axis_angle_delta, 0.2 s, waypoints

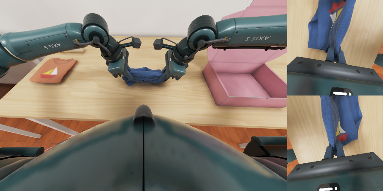R 414 -82 864, 21 31 -93, 98 -4 21, 10. L 424 59 864, 19 -32 -93, -98 2 -21, 9. Base. Head 0 55. Camera 101 0 1168, 57 0 -82, 0 -100 0

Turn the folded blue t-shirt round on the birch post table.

right position: -1.7 0.0 -1.6; rotation: -0.69 0.53 0.50 0.2; gripper: 0.6
left position: -1.8 0.1 -1.5; rotation: 0.98 0.09 0.18 0.4; gripper: 0.5
